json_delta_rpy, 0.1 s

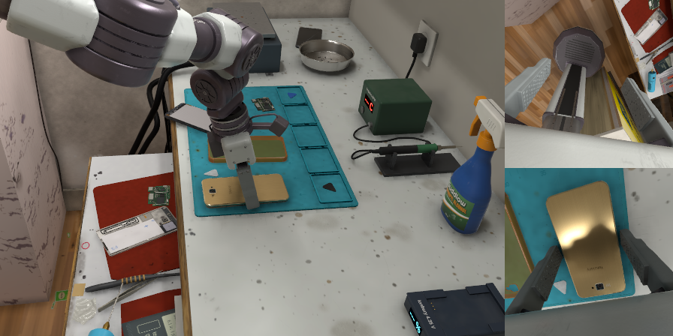R 554 -441 82, 17 -17 -97, -70 -72 0, 84. L 308 -32 447, 0 0 -100, 0 -100 0, 104. Camera -53 -856 676, 66 45 -60, 59 -81 5

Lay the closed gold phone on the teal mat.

{"right": {"position": {"x": -0.1, "y": 0.6, "z": 5.4}, "grip": 0.86}}
